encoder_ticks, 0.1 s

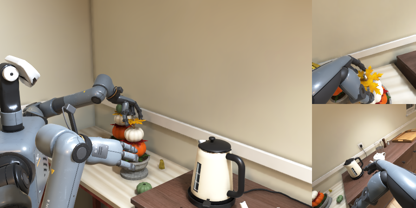R joints 18 52 43 132 -85 98 -104, 360 -201 402, 12 84 -53, 97 -20 -10, 96, tips 17 -13 122, 29 106 123, 6 107 125, -18 107 121. L joints -27 77 45 135 64 -84 79, 458 440 263, 24 -24 -94, -69 -72 0, 43, tips 17 -6 123, 27 -87 125, 6 -45 63, -14 -42 56. Torso joints 524. Base. Camera 355 -1151 833, 12 95 -29, 99 -13 1
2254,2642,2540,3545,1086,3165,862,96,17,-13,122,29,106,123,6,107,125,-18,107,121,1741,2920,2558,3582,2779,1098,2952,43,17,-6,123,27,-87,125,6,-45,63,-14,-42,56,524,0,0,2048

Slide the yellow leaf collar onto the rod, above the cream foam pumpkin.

2253,2642,2541,3545,1086,3165,862,96,17,-13,122,29,106,124,6,107,125,-18,107,121,1724,2900,2527,3594,2741,1125,2957,29,18,-16,123,26,-76,125,6,-45,63,-13,-43,56,524,0,0,2048
